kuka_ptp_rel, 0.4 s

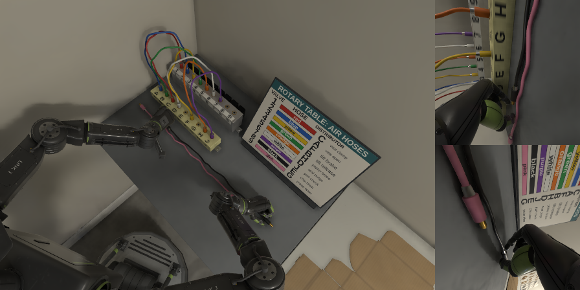R joints 85 57 -122 103 29 -91 73, 437 -471 12, -29 -67 -68, 92 -40 0, 11, tips 14 28 124, 15 64 125, 6 44 74, -10 40 66, -21 39 60. L joints 80 6 -116 62 27 -58 45, 670 79 12, 41 61 -68, -83 55 -1, 11, tips 14 -28 125, 15 -65 126, 6 -43 74, -10 -40 66, -22 -39 60. Torso joints 458. Base. Camera 204 -361 1034, 39 15 -91, 38 -92 1

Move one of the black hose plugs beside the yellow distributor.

R: PTP_REL {A1 0.15, A2 0.22, A3 0.03, A4 0.39, A5 -0.06, A6 -0.22, A7 -0.02}
R: GRIP(10.5)
R: SET_thumb({thumb_x 1.2, thumb_y 0.8, thumb_z -0.1})
L: PTP_REL {A1 -1.13, A2 -4.98, A3 2.07, A4 -2.38, A5 2.44, A6 -8.87, A7 1.96}
L: GRIP(12.9)
L: SET_thumb({thumb_x 0.9, thumb_y 1.0, thumb_z -0.2})
L: SET_index({index_x 0.5, index_y 1.3, index_z -0.1})
